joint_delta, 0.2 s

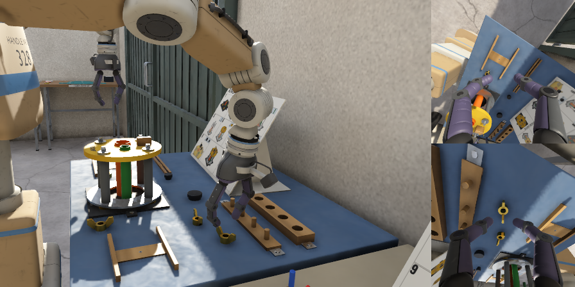R joints 93 31 -121 69 -58 23 -66, 453 -292 56, -7 20 -98, -95 -31 0, 35, tips 0 -26 146, 0 25 147. L joints 129 47 -118 130 -74 20 20, 307 300 221, 0 0 -100, 86 50 0, 38, tips 0 28 146, 0 -27 146. Torso joints 548. Base. Camera 163 -864 367, 40 88 -24, 91 -41 3

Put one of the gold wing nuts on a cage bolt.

R472489494476521497487500t500500500i500500500 L500500500500500500500501t500500500i500500500 B500500500
